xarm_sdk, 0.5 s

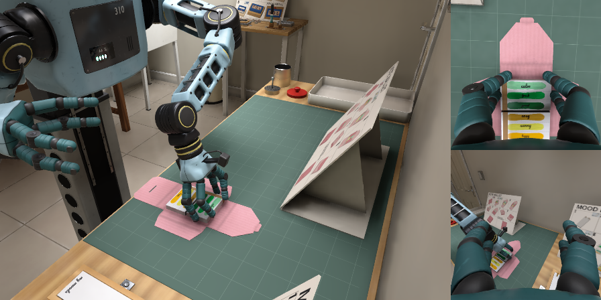R 358 -322 306, 83 55 -14, 55 -84 -3, 112, tips 19 -66 131, 19 66 131, -19 66 131, -19 -66 131. L 452 -105 28, 36 0 -93, 1 -100 0, 47, tips 19 34 131, 19 -29 130, -19 -50 131, -19 50 131. Base. Camera 757 -598 552, -40 74 -55, 88 47 -1
right.set_servo_cartesian([358.1, -322.0, 306.3, -169.0, -81.7, 22.4])
right.set_gripper_position(850)
right.move_thumb(18.6, -65.9, 131.2)
right.move_index(18.6, 65.7, 131.2)
right.move_middle(-18.6, 65.7, 131.2)
right.move_ring(-18.6, -65.7, 131.2)
left.set_servo_cartesian([452.0, -105.0, 27.5, 179.9, -21.0, 0.4])
left.set_gripper_position(354)
left.move_thumb(18.6, 33.6, 130.7)
left.move_index(18.6, -29.1, 130.4)
left.move_middle(-18.6, -50.2, 131.4)
left.move_ring(-18.6, 50.0, 131.3)
base.move(0.0, 0.0, 0.0)

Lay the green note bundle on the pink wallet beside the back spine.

right.set_servo_cartesian([358.2, -322.1, 306.3, -169.5, -81.8, 22.9])
left.set_servo_cartesian([452.4, -105.3, 36.0, 179.9, -21.0, 0.5])
left.set_gripper_position(795)
left.move_thumb(18.6, 60.4, 131.1)
left.move_index(18.6, -60.5, 131.4)
left.move_middle(-18.6, -61.9, 130.6)
left.move_ring(-18.6, 61.7, 130.6)
